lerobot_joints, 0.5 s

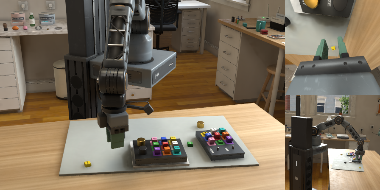R joints 71 55 82 0 43 -117, 234 -503 883, 0 1 -100, 72 -69 0, 30. Torso joints 572. Base. Camera 664 -1269 1392, -38 84 -38, 91 41 1
{"j1.pos": 71.0, "j2.pos": 55.1, "j3.pos": 81.7, "j4.pos": 0.4, "j5.pos": 43.4, "j6.pos": -117.4, "grip.pos": 32, "t1.pos": 572.1, "forward.pos": 0.0, "left.pos": 0.0, "turn_left.pos": 0.0}

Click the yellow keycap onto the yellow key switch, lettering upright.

{"j1.pos": 78.9, "j2.pos": 64.5, "j3.pos": 69.4, "j4.pos": 0.1, "j5.pos": 46.2, "j6.pos": -127.9, "grip.pos": 32, "t1.pos": 572.2, "forward.pos": 0.0, "left.pos": 0.0, "turn_left.pos": 0.0}
